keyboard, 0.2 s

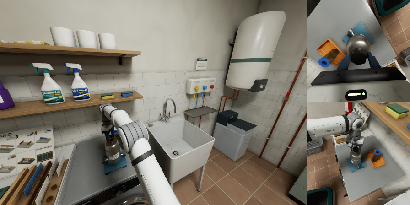R -308 487 611, 0 100 0, -11 0 -99, 53. Camera 721, 0 33 94, 100 0 0

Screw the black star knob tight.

> x40
